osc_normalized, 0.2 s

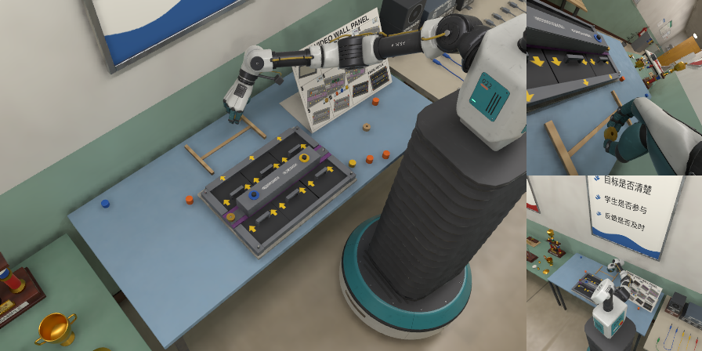R 481 -590 95, 13 -15 -98, 83 56 2, 18, tips 15 28 124, 23 61 125, 7 61 126, -10 43 56, -22 42 51. Base. Camera 988 419 1367, -29 -49 -82, -85 53 -1

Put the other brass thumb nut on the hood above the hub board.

[-0.026, 0.267, 0.029, 0.097, 0.102, 0.072, 0.92, 0.000, 0.000, 0.000, 0.000, 0.000, 0.000, 0.000, 0.000, 0.000, 0.000, 0.000, 0.000, 0.000, 0.000, 0.000, 0.000, 0.000, 0.000]
